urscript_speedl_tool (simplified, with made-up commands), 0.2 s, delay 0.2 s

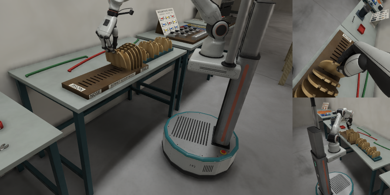R -187 397 1234, 13 95 29, -54 31 -78, 2, tips 21 53 177, 34 76 179, 8 77 178, -14 60 79, -31 59 72. Base. Camera 1381, 3 51 86, 100 -6 0

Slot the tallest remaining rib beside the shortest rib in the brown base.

speedl(in_tool([0.003, 0.004, 0.004, 0.00, 0.00, 0.00]), a=5)
rq_move(254)
set_thumb([0.000, 0.000, 0.000])
set_index([0.000, 0.000, 0.000])
set_middle([0.000, 0.000, 0.000])
set_ring([0.000, 0.000, 0.000])
set_little([0.000, 0.000, 0.000])
set_base([0.000, 0.000, 0.00])
